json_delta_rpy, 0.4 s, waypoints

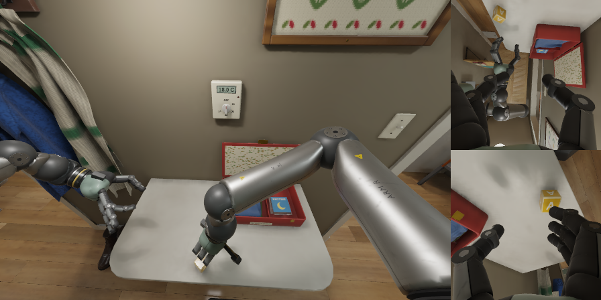R 337 64 124, 13 16 -98, -82 58 -2, 66, tips 0 -43 145, 23 41 146, 0 42 147, -23 42 147. L 411 321 278, 1 -82 -57, 100 0 1, 49, tips 0 34 145, 23 -103 129, 0 -32 147, -23 -102 129. Base. Camera 139 8 721, 77 4 -64, 5 -100 0

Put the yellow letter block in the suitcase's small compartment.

{"right": {"position": {"x": -38.5, "y": 40.9, "z": -54.7}, "rotation": {"roll": 2.7, "pitch": -0.7, "yaw": -4.2}, "grip": 0.52, "thumb": {"thumb_x": 0.0, "thumb_y": 0.8, "thumb_z": 0.0}, "index": {"index_x": 0.0, "index_y": -0.5, "index_z": 0.0}, "middle": {"middle_x": 0.0, "middle_y": -0.4, "middle_z": 0.0}, "ring": {"ring_x": 0.0, "ring_y": -1.2, "ring_z": 0.0}}, "left": {"position": {"x": -0.7, "y": -1.5, "z": -0.2}, "thumb": {"thumb_x": 0.0, "thumb_y": 0.4, "thumb_z": 0.1}, "index": {"index_x": 0.0, "index_y": 0.3, "index_z": -0.4}, "middle": {"middle_x": 0.0, "middle_y": -0.3, "middle_z": 0.0}, "ring": {"ring_x": 0.0, "ring_y": -0.4, "ring_z": -0.2}}}
